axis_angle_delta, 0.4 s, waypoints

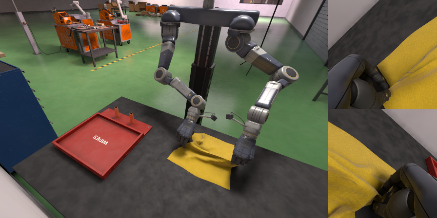R 524 139 17, 10 -1 -99, 99 -7 10, 4, tips 15 33 124, 16 61 125, 7 44 72, -10 41 64, -21 39 58. L 537 376 55, 0 0 -100, -100 7 0, 0, tips 16 -39 123, 18 -53 124, 7 -45 64, -10 -43 57, -22 -42 52. Base. Camera 1064 283 654, -71 -37 -59, -48 88 3

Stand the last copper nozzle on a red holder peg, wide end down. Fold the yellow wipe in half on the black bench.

right position: 0.1 0.4 0.3; gripper: 3.0; thumb: 0.0 -1.7 0.0; index: 0.0 1.7 0.0; middle: 0.0 0.0 0.1; ring: 0.0 -0.1 0.1; little: 0.0 0.0 0.1
left position: 0.0 -0.4 -0.6; gripper: 3.1; thumb: -0.2 2.4 0.2; index: -0.3 -2.5 0.2; middle: 0.0 0.1 1.0; ring: 0.0 0.2 0.9; little: 0.1 0.3 0.5
base: 0.0 0.0 0.0
